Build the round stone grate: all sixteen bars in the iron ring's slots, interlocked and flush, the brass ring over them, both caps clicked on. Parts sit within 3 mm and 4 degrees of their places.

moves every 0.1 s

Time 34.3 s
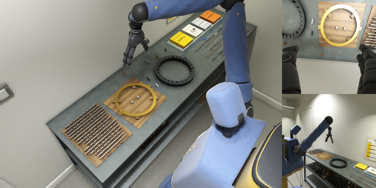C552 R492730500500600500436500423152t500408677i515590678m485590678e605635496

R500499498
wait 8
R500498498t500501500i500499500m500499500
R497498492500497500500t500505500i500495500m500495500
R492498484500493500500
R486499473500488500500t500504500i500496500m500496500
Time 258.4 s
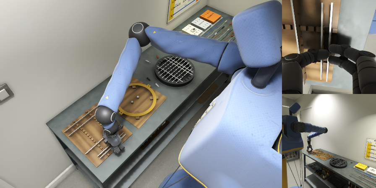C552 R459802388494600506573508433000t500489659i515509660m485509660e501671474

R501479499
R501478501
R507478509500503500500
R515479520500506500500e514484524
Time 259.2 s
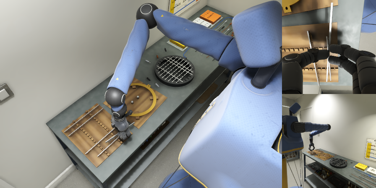C552 R471789406494600506562508422000t500489659i515509660m485509660e512656491

R534499546499512499500e538500543
R532498546499512499500e540498542
R532499546500512499500e542499541
R533499546500512499500e545499540
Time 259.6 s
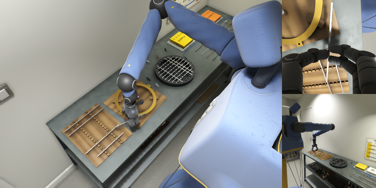C552 R484789426496600505547506412000t500489659i515509660m485509660e528654509

R533499546500512499500e548499539
R532498546500512499500e550498537
R531499544500512499500e553505536
R531499542500512499500e555509534
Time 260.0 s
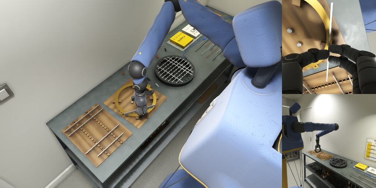C552 R498789446498600505531505405000t500489659i515509660m485509660e549655524

R531499543500512499500e558507532
R532498544500512500500e559501528
R532498545500512500500e562498526
R532498545500512499500e562496523
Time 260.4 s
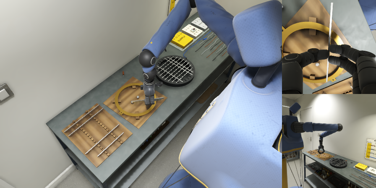C552 R511789465498600504514505401000t500489658i515509660m485509660e573656536

R533499545499512499500e563499519
R533498545500512499500e565499517
R532498545500512499500e565500514
R532498546500512500500e564498510
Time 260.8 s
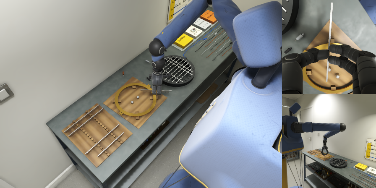C552 R525789485500600503497503400000t500489658i515509660m485509660e600655543

R532498546500513500500
R532499546500513499500
R532499545500512499500e556503501
R532498545500512499500e555500499
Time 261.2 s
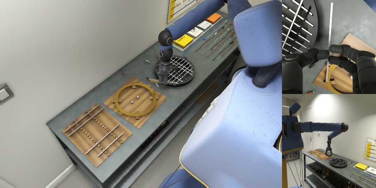C552 R539789505501600502479502402000t500489658i515509660m485509660e625655545

R532498546500512500500e553500496
R532498546500512500500e553501495
R532498546500512499500
R532497546501513499500
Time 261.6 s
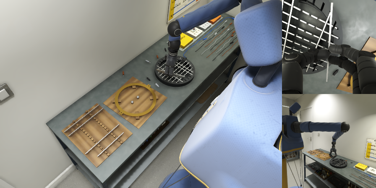C552 R552789525501600501462501407000t500489658i515509660m485509660e646655543

R533500545500513499500
R533498546500512500500e539503490
R532498547500512500500e533501491
R531499546501512499500
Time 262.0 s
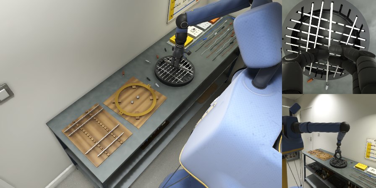C552 R566790545502600499446500416000t500489658i515509660m485509660e662657540

R530502544501512499500
R529509540500511499500
R521511529500508500500
R511514515501504500500
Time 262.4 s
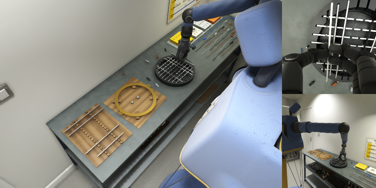C552 R577792561502600498435500424000t500489658i515509660m485509660e670659537

R504510504
hold
hold
R500498498
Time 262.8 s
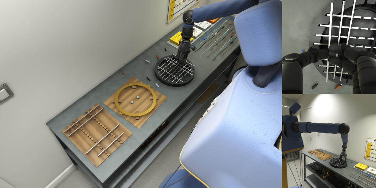C552 R579796563502600499433501426000t500489658i515509660m485509660e670660537

hold
R500499499
R500500499
R500501499
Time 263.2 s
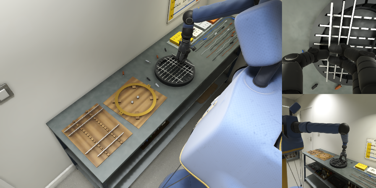C552 R579796563502600499433501426000t500489658i515509660m485509660e670660537

R500502499
R499502499
R499501499
R499500499501501501500
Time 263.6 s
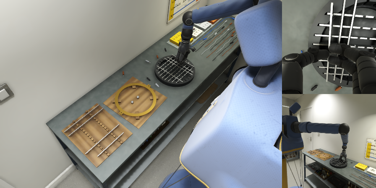C552 R579798563502600499433501426000t500489658i515509660m485509660e669661538

R500501499501501502500
R501500498501500502500
hold
hold
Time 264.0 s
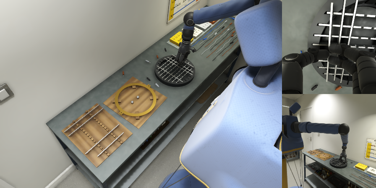C552 R579799563500600500433500426000t500489658i515509660m485509660e671661537

hold
R500502498
R500507498t500507496i500493496m500495498
R500509498
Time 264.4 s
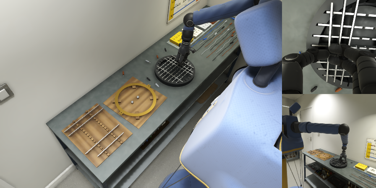C552 R579801563500600500433500426000t500489658i515509660m485509660e670662537

R500507499
R501504499
R501502498
hold
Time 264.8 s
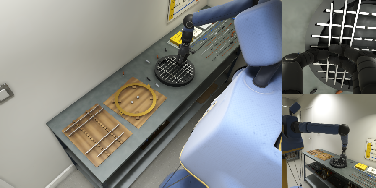C552 R578803563500600500433500426000t500489659i515509660m485509660e670663538

hold
Rt500504498i500496498m500498499
Rt500499500i500499500m500499500
Rt500498500i500502500m500502500
Rt500497500i500503500m500503500
R501500499t500496500i500505500m500505500
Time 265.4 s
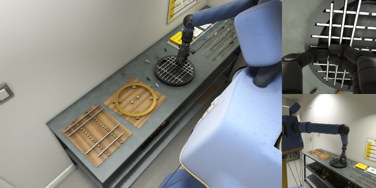C552 R579803563500600500433500426000t500488659i515509660m485509659e670663538

hold
Ri500504501m500504501
Ri500503501m500503501
R500495498
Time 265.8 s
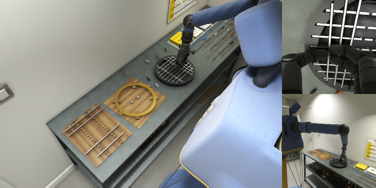C552 R578803563500600500433500426004t500486658i515512660m485513659e669663538

R499486497t500498501
R493479489500497500500
R484475476500494499500m500499500
R475478464500491499500t500501500i500499500
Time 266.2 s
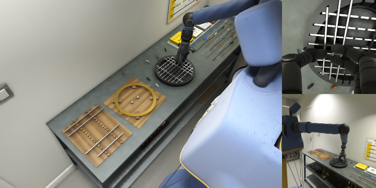C552 R575797559500600500436500423007t500484659i515514660m485514660e670661537

R470485457500489500500
R468493454500488500500
R468497454500488500500
R467498454500488500500
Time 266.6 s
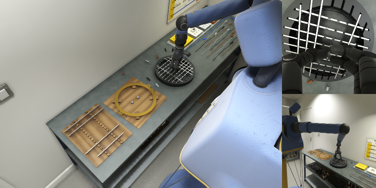C552 R562793541500600501449501414005t500485659i515513660m485513660e660661541

R468498454499488500500e459491509
R468499453499488500500e457489509
R467498453499488500500
R468499453499488500500
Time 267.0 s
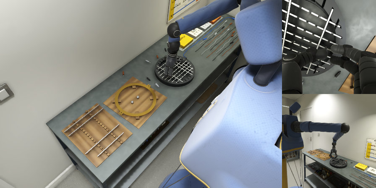C552 R549793522501600501465501406005t500485659i515513660m485513660e641658544

R468498454500488500500e455502504
R468498454500488500500e453501503
R468498454500488500500e450500501
R467497454499489501500e451500499
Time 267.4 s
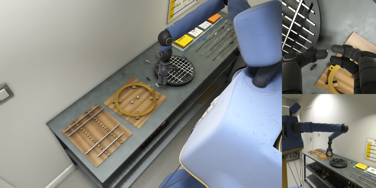C552 R535793503501600501482501402005t500485659i515513660m485513660e620658545

R468500454499489500500e449503497
R468499454500488500500e448503495
R468499454500488500500e446505492
R468499454500488500500e447504490
